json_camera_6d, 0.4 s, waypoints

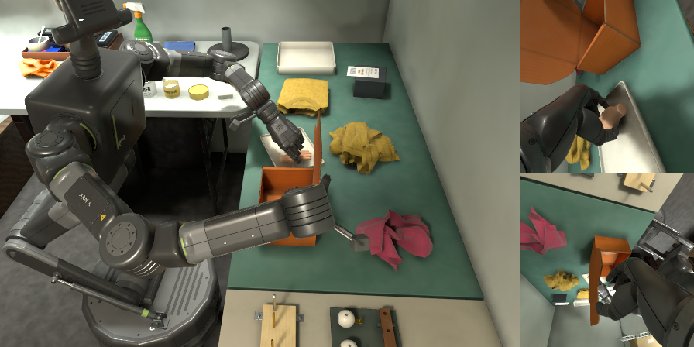R 119 33 838, 38 -52 77, -40 66 64, 30, tips 15 15 124, 16 78 125, 6 43 74, -10 41 66, -21 39 60. L 101 -56 1263, 42 52 74, -45 -59 67, 26, tips 15 -18 124, 15 -74 125, 6 -44 69, -10 -40 62, -21 -40 55. Base. Camera 1609, -3 -74 -67
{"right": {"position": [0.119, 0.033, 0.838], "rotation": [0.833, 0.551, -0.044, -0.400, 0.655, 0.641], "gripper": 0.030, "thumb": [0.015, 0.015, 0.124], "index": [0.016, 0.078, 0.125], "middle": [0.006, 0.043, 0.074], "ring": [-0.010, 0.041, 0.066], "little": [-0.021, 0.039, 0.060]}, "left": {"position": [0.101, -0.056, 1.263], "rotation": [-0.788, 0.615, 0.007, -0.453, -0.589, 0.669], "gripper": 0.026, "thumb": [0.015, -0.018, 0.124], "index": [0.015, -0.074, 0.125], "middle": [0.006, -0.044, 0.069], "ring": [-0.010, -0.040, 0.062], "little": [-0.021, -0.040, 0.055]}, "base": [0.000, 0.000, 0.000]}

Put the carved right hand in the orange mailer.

{"right": {"position": [0.119, 0.033, 0.838], "rotation": [0.833, 0.551, -0.044, -0.400, 0.656, 0.641], "gripper": 0.031, "thumb": [0.015, 0.015, 0.124], "index": [0.016, 0.079, 0.125], "middle": [0.006, 0.043, 0.074], "ring": [-0.010, 0.041, 0.066], "little": [-0.021, 0.039, 0.060]}, "left": {"position": [0.091, -0.090, 1.204], "rotation": [-0.812, 0.583, 0.045, -0.398, -0.607, 0.688], "gripper": 0.011, "thumb": [0.015, -0.028, 0.122], "index": [0.016, -0.065, 0.123], "middle": [0.006, -0.044, 0.065], "ring": [-0.010, -0.040, 0.058], "little": [-0.021, -0.040, 0.053]}, "base": [0.000, 0.000, 0.000]}
